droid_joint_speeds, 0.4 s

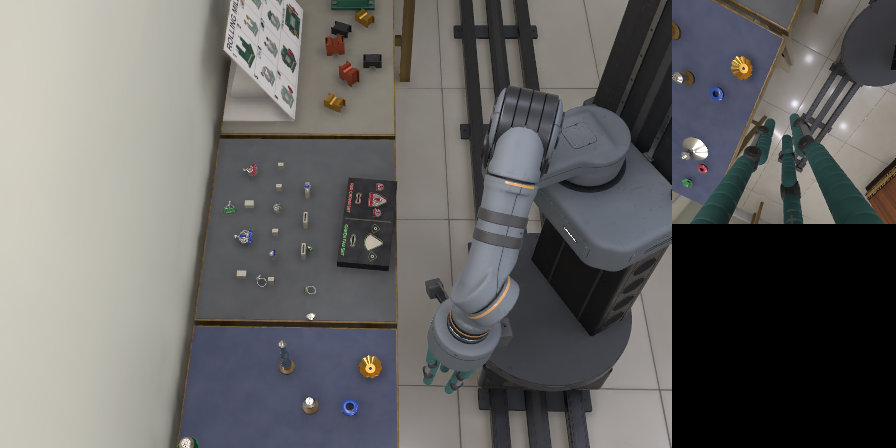R joints 6 -51 25 104 -23 57 -94, 499 220 75, 10 -5 -99, -77 -64 -5, 28. Torso joints 624. Base. Camera 861 611 1345, -23 -49 -84, -88 47 -3

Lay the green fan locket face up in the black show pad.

[0.39, 0.04, -0.18, 0.36, -0.12, -0.33, 0.12, 0.78, 0.000, 0.000, 0.000, 0.000]
